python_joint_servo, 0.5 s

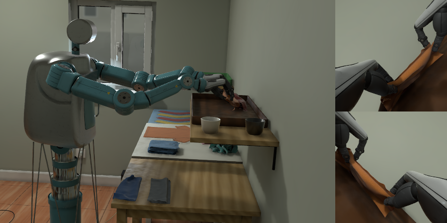R joints 75 9 -35 54 23 -34 15, 798 -119 396, 65 17 -74, 72 18 67, 0, tips 13 36 126, 17 50 125, 4 52 126. L joints 79 2 -43 48 14 -32 28, 798 50 396, 65 -17 -74, -72 18 -67, 0, tips 13 -39 125, 17 -52 126, 5 -51 126. Torso joints 326. Base. Camera 626 -1968 710, -5 98 -21, 100 6 4
right.servo_j([1.302, 0.162, -0.610, 0.948, 0.399, -0.592, 0.266])
right.gripper.move(0.000)
right.move_thumb(0.013, 0.036, 0.126)
right.move_index(0.017, 0.050, 0.125)
right.move_middle(0.004, 0.052, 0.126)
left.servo_j([1.375, 0.042, -0.745, 0.832, 0.249, -0.566, 0.494])
left.gripper.move(0.000)
left.move_thumb(0.013, -0.039, 0.125)
left.move_index(0.017, -0.052, 0.126)
left.move_middle(0.005, -0.051, 0.126)
torso.move(0.326)
base.move(0.000, 0.000, 0.000)

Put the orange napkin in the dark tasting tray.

right.servo_j([1.227, 0.184, -0.598, 1.051, 0.346, -0.614, 0.306])
right.move_thumb(0.017, 0.062, 0.116)
right.move_index(0.020, 0.035, 0.119)
right.move_middle(0.005, 0.042, 0.122)
left.servo_j([1.295, 0.073, -0.736, 0.956, 0.187, -0.607, 0.538])
left.move_thumb(0.017, -0.063, 0.116)
left.move_index(0.020, -0.036, 0.119)
left.move_middle(0.005, -0.044, 0.122)
